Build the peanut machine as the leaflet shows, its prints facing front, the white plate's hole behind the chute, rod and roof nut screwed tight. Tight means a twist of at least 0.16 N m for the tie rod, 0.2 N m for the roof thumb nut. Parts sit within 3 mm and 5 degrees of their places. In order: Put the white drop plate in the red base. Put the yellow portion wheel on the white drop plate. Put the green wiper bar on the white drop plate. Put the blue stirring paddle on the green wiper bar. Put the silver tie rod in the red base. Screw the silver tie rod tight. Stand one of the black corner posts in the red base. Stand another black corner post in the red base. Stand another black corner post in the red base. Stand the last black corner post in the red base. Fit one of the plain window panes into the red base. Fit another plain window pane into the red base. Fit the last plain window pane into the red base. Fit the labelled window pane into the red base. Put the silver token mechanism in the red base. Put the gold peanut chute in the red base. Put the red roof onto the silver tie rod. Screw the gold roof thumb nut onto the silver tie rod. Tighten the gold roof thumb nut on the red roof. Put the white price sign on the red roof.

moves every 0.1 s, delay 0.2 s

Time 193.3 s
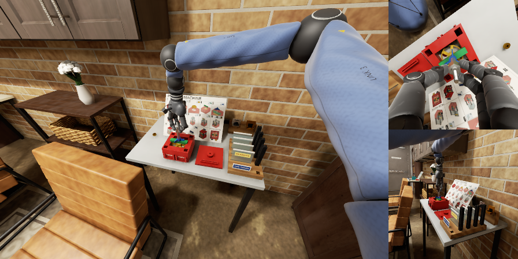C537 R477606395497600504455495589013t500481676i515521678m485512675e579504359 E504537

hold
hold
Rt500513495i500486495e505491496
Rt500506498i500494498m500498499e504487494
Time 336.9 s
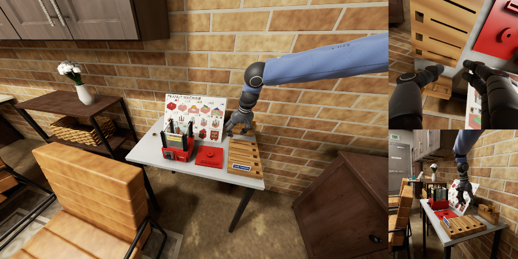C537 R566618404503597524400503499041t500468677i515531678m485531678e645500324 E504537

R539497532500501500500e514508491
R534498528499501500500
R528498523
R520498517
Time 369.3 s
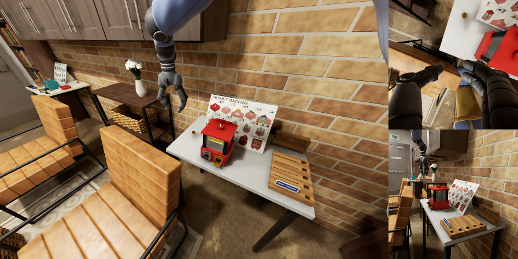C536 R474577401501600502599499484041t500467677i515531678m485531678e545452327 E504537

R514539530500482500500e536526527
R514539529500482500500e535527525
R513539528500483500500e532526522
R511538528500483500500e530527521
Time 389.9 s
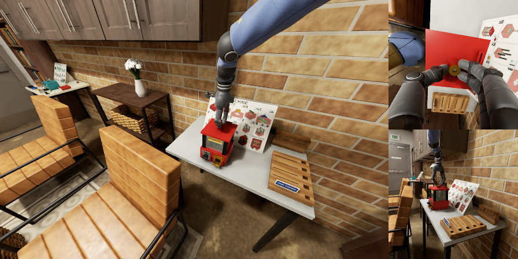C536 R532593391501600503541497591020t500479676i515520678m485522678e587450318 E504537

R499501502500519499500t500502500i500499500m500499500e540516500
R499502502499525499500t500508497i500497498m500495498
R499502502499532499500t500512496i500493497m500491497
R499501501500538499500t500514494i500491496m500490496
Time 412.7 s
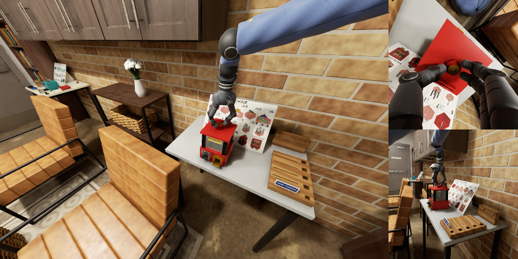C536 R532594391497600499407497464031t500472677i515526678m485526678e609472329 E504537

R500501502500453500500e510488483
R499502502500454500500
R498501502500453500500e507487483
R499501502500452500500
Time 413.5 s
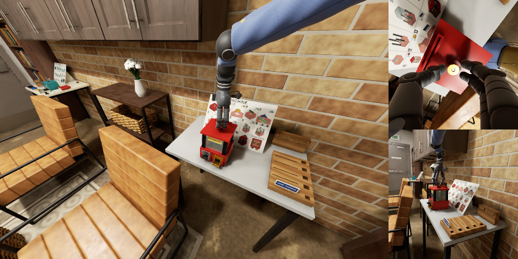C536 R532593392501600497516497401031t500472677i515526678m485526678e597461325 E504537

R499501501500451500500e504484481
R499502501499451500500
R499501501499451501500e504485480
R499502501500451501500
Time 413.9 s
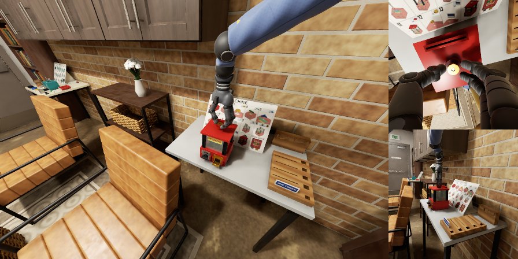C536 R532594392503600498580497440031t500472677i515526678m485526678e589455322 E504537

R499501501500451500500
R500501501500452500500e505485480
R500501501500452501500
R500501501500455501500e515491482
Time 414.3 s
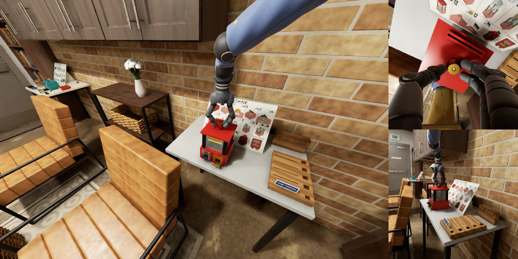C536 R532594392503600500598497519031t500472677i515526678m485526678e583449318 E504537

R500501501500472500500
R500501502500490500500
hold
hold
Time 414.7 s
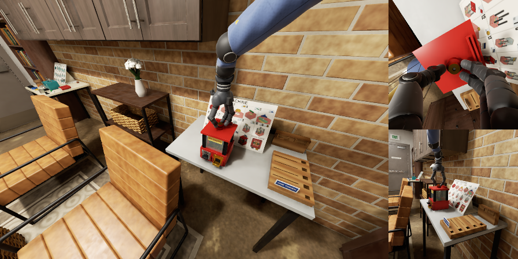C536 R532593392502600502585497552031t500472677i515526678m485526678e581447316 E504537

R499502502t500504500i500496500m500496500e526501492
R498501502t500512500i500488500m500488500e529504494
Rt500506498i500495498m500495498e529504494
Rt500501500i500497500m500497500e529504493
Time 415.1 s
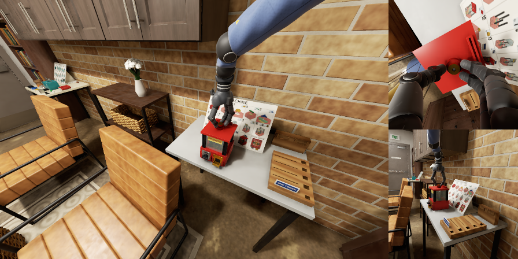C536 R532593392502600502586497552019t500478677i515520679m485520679e583448317 E504537

Rt500508497i500494498m500495498e529505494
R499501502500501500500t500517494i500488496m500488496e530505494
R499502502500506500500t500525489i500482493m500481493e535509496
R499501502500511500500t500525488i500482492m500481492e540515499
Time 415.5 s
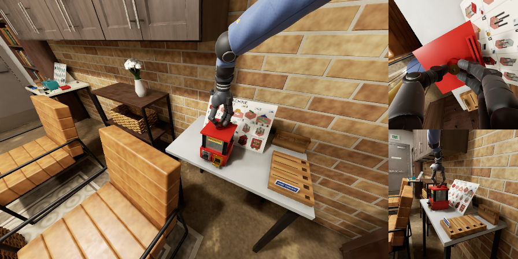C536 R532594392502600502587497550015t500480676i515518678m485518677e588451319 E504537

R500501502500518499500t500524489i500482493e545522503
R500501503500525499500t500523489e549529506
R500501503499532500500i500483494m500482493e550533508
R500501502499537500500i500484494
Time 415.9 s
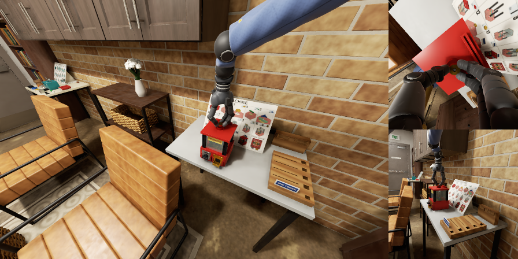C536 R532593392503600501596497526014t500481676i515517677m485517677e598461325 E504537

R500501502500543499500
R499501502500548499500t500523490i500485494m500483493
R499501502500550499500
R500501502500549499500
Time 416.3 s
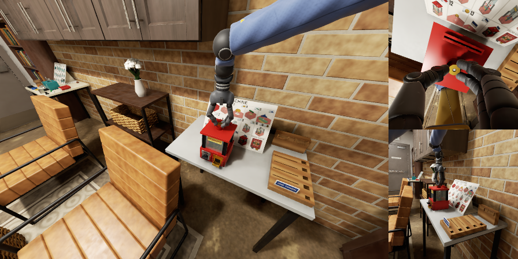C536 R531594392502600499593498463014t500481676i515517677m485517677e605470330 E504537

R500501501499548499500e529512493
R500501501499547500500t500522490i500486494
R500501501500546499500e529509490
R500501501500545499500e526504488
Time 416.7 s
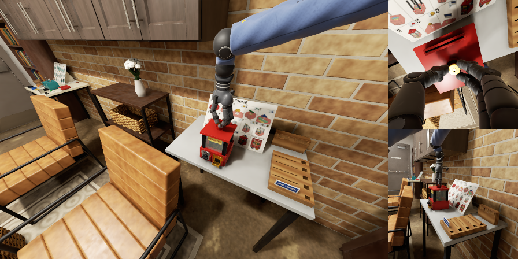C536 R532594392501600497543497410014t500481676i515517677m485517677e609476333 E504537

R500501501500545499500i500486495
R500501500500546500500e532512490
R500501501500546500500
R500501500499544500500
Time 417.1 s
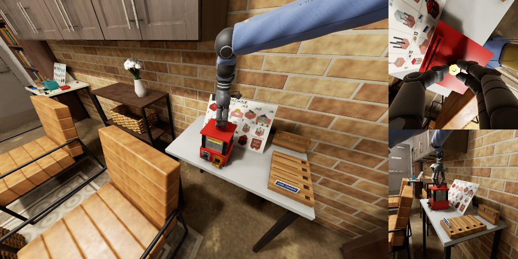C536 R532594392499600498475497403014t500481676i515517678m485517677e612479333 E504537

R499501500499541500500e529511489
R499501501500535499500
R498501500500528499500e524501485
R498501500500521500500e520493482
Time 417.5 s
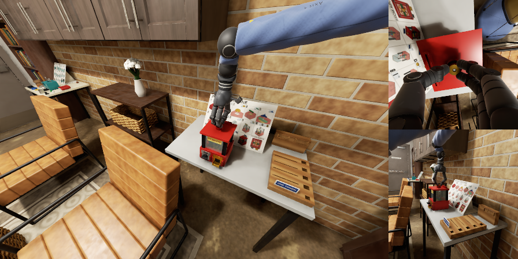C536 R532594391498600498420497440014t500481676i515516678m485517677e614483334 E504537

R499501501500515500500
R499501501500508500500t500521491i500488495e523500485
hold
hold
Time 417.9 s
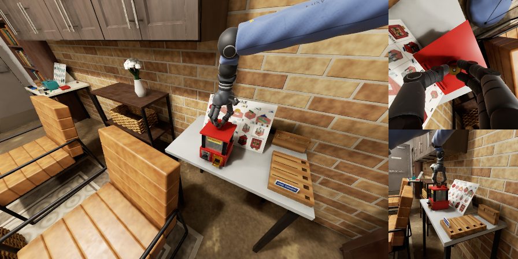C536 R532594391497600499410497456014t500481676i515516678m485517677e614481333 E504537

R499501501500516500500
R499501501500532500500
R499501501500536500500e528510488
R499501500500537500500
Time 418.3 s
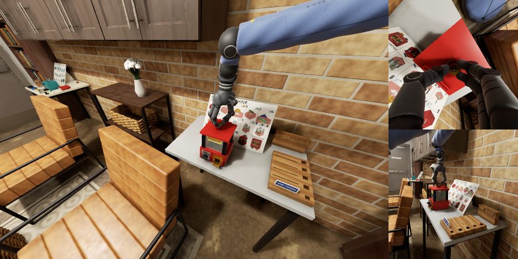C536 R533594391497600500402497478014t500481676i515516677m485517677e616483333 E504537

R499501500500537500500e524503486
R499501501499536500500e518492483
R499501501499531500500
R499501501500525500500
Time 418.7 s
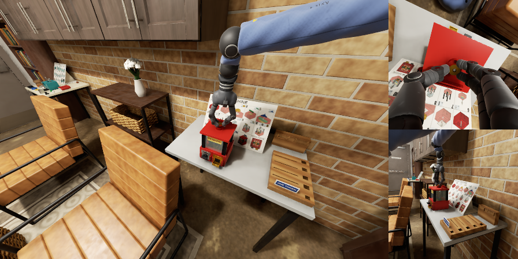C536 R532594391497600501406497533014t500481676i515516677m485518678e616482332 E504537

R499501502500520500500e523505487
R499501502500516500500
R499501502500511499500
R499501502500508499500
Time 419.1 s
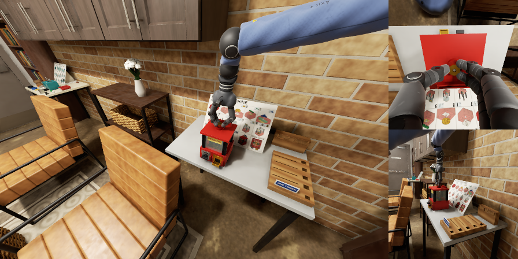C536 R532593391497600502421497561014t500481676i515516677m485519678e617482333 E504537

R499501502500506500500
R500501502499504500500
R500501502499503500500i500490496m500480492
hold
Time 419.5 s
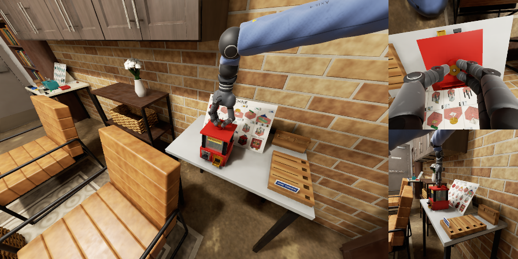C536 R532593391498600502426497567014t500481676i515516677m485519678e617483333 E504537

R500501502500502500500
R500501502500502500500
hold
hold
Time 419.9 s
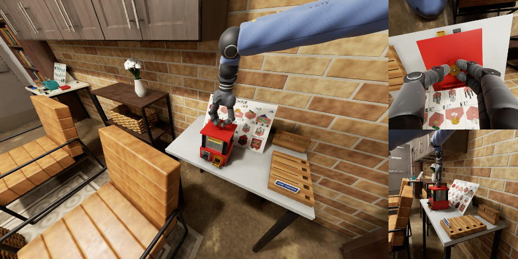C536 R532593391498600502427497569014t500481676i515516677m485519678e617483333 E504537

R500501502500502500500
hold
hold
R500501502499502500500
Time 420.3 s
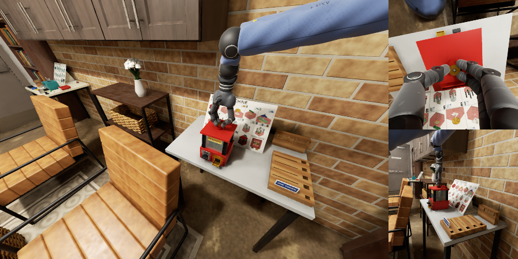C536 R532593391497600502428497569014t500481676i515516677m485519678e617483333 E504537

hold
hold
R500501502500507499500
R499501501500513499500
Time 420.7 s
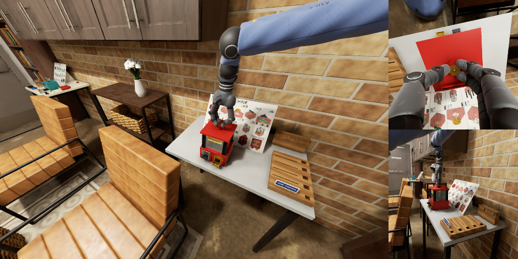C536 R532593391497600502429497570014t500481676i515516677m485519678e617483333 E504537

R499501501500513500500
R500501502500511500500e523502486
R500501502500509500500e520497485
R499501502500508500500e518494484
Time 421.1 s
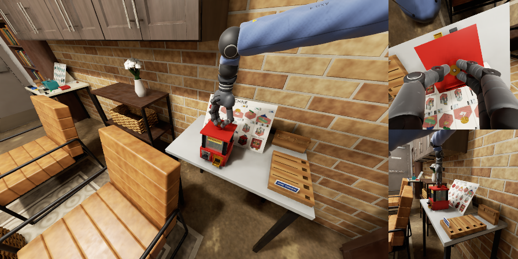C536 R532594391498600503443497582014t500481676i515516677m485519678e617484334 E504537

R500502502500506500500e518493483
R500501502500504500500t500520491i500491497m500479491
R500501502499503500500e519498485
hold
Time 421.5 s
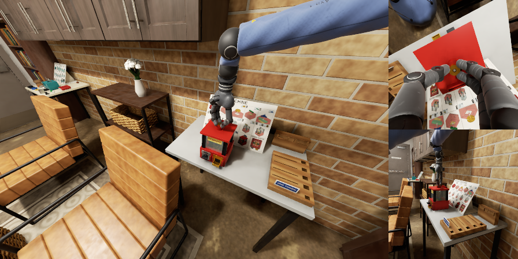C536 R532594391498600503448496585014t500481676i515516677m485519678e616481333 E504537

R500501502500502500500
hold
R500502502500502499500
hold
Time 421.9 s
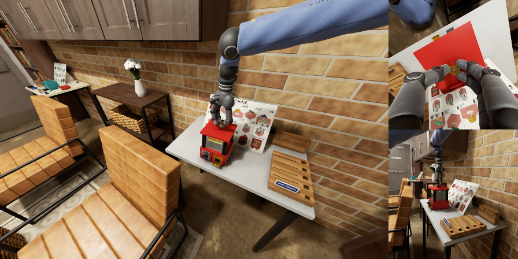C536 R532594391498600503449497586014t500481676i515516678m485519678e616480332 E504537

hold
R500501502500504500500
R500501501500508500500
R500501501500508500500
